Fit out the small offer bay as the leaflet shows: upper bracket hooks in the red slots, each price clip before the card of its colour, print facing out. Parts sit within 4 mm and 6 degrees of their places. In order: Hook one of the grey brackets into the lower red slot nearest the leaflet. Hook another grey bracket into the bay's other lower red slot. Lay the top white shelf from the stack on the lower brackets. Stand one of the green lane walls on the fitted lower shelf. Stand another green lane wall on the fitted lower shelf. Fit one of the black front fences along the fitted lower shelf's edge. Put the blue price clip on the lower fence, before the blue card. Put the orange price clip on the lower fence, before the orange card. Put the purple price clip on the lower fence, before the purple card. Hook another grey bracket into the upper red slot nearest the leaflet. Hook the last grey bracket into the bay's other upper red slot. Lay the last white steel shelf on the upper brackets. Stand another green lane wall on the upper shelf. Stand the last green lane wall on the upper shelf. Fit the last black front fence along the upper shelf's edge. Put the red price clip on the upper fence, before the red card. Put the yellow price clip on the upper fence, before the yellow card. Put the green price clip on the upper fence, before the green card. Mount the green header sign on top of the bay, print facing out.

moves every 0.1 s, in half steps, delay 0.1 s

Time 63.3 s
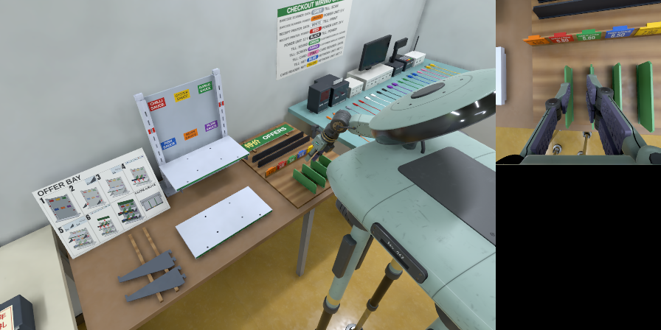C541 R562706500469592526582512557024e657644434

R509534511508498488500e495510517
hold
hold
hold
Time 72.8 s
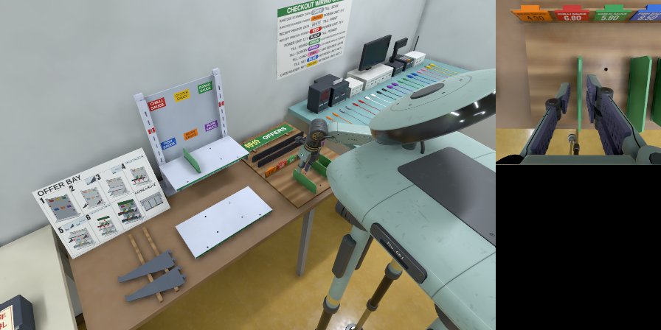C541 R553715493486597518581501558024e648663456

hold
R500518500499500499490
R500538500
R500548500501500499500
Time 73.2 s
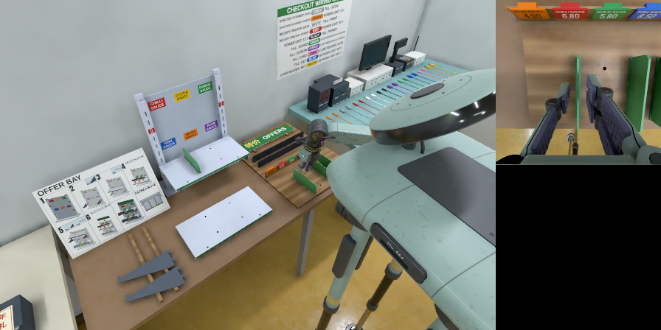C541 R553716493487598518581500559024e647663456

R500546500
R500542497
R500536500
R500522500
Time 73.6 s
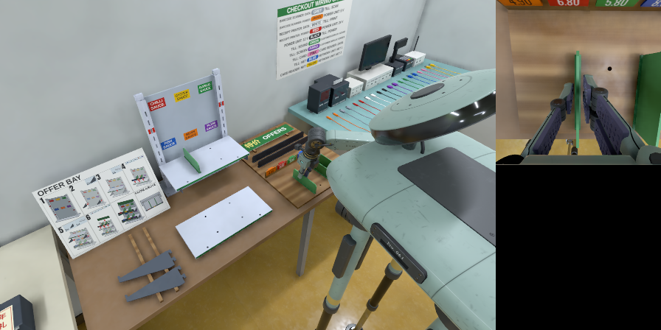C541 R553726493488598518581499559014e648667457

hold
hold
R500500500500500500486
R500500500
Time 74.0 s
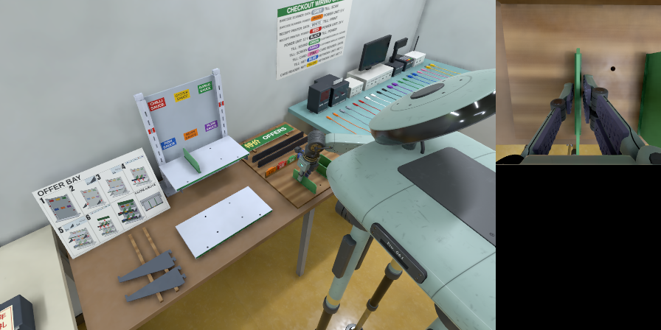C541 R553728493488598518581499559014e648669457

hold
hold
hold
hold
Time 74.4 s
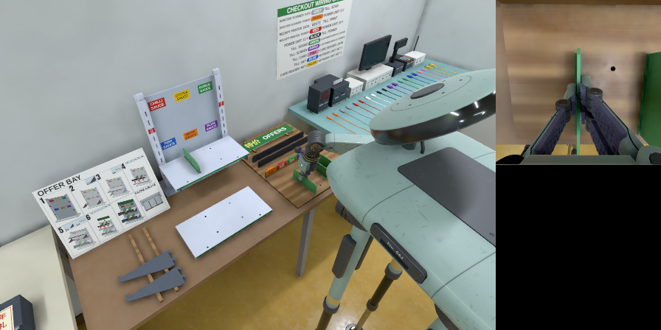C541 R553729493488598518581499559004e648669457

hold
hold
R500482500
R499462501
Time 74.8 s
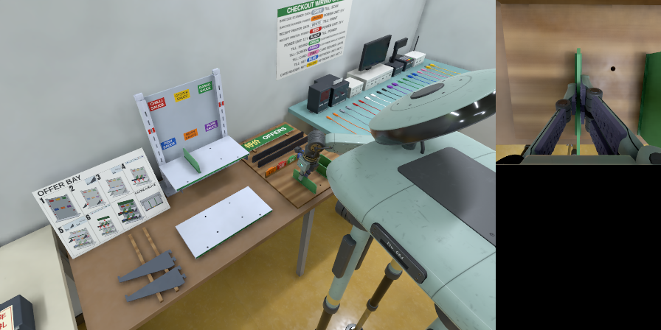C541 R553728493488598518581499559003e648669457

R489434503
R472418507e473464524
R440408513
R410414519
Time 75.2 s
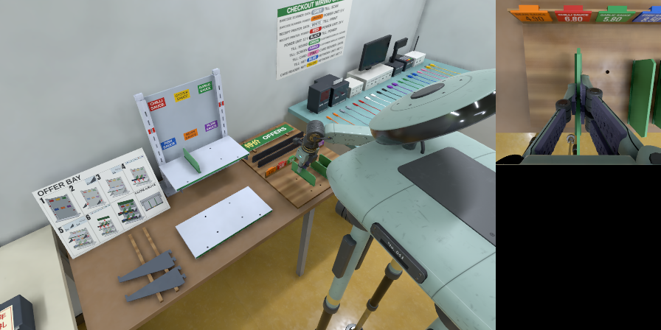C541 R549714494488598518581499558003e645663459

R391416523
R387418525
R384424525
R380432526
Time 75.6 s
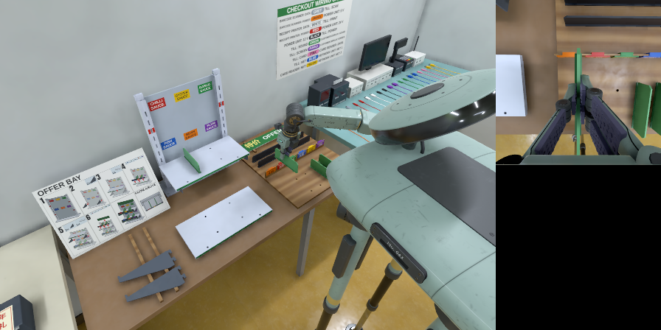C541 R528697498488598518581499559003e626652472

R373442528
R371454530
R368464530503500503500
R367472531
